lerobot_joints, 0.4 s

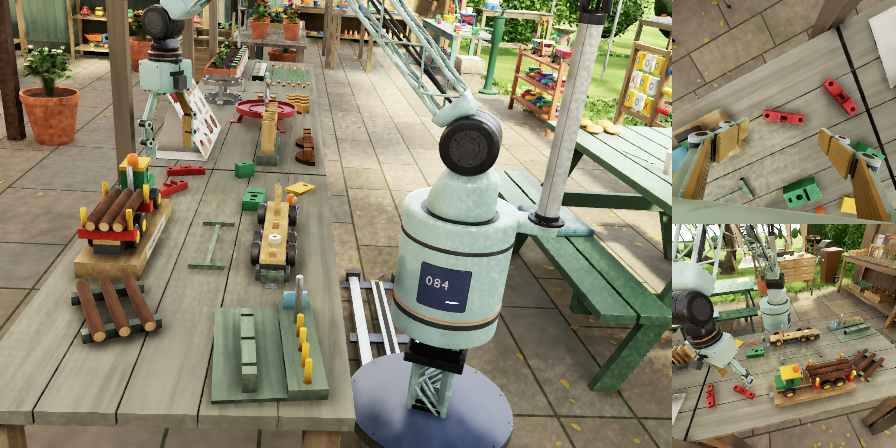R joints 89 40 92 1 50 13, 50 -822 138, 1 2 -100, -98 22 0, 132. Torso joints 34. Base. Camera 1509 122 667, -88 -26 -40, -32 95 7
{"j1.pos": 88.8, "j2.pos": 39.5, "j3.pos": 92.0, "j4.pos": 0.6, "j5.pos": 49.8, "j6.pos": 13.3, "grip.pos": 75, "t1.pos": 33.9, "forward.pos": 0.0, "left.pos": 0.0, "turn_left.pos": 0.0}

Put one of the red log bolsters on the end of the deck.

{"j1.pos": 88.6, "j2.pos": 42.3, "j3.pos": 94.7, "j4.pos": 0.0, "j5.pos": 43.1, "j6.pos": 13.9, "grip.pos": 75, "t1.pos": 34.0, "forward.pos": 0.1, "left.pos": 0.0, "turn_left.pos": 0.0}
